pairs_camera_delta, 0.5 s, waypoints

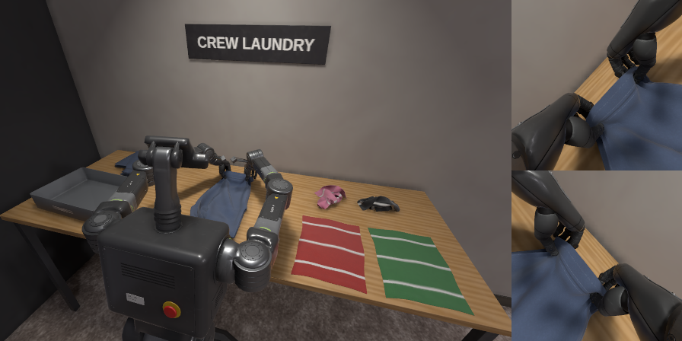R -46 53 1302, -9 87 49, -10 -50 86, 0, tips 19 49 121, 24 61 127, 4 56 124, -13 52 122, -28 54 109. L -175 37 1330, 4 88 46, -56 40 -72, 1, tips 19 -45 121, 23 -63 126, 4 -59 125, -13 -54 121, -27 -56 109. Base. Camera 733, 2 -87 -50

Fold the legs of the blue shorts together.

R: position x=+1 y=-1 z=+1 grip=+14 thumb thumb_x=-5 thumb_y=-19 thumb_z=+4 index index_x=-3 index_y=-2 index_z=-1 middle middle_x=+1 middle_y=+5 middle_z=+2 ring ring_x=+0 ring_y=+9 ring_z=+0 little little_x=+0 little_y=+7 little_z=+0 | L: position x=+0 y=-1 z=+2 grip=+5 thumb thumb_x=-4 thumb_y=+11 thumb_z=+3 index index_x=-2 index_y=+4 index_z=-1 middle middle_x=+0 middle_y=-1 middle_z=+0 ring ring_x=+0 ring_y=-6 ring_z=+0 little little_x=+0 little_y=-6 little_z=+0 | base forward=+0 left=+0 turn_left=+0.0
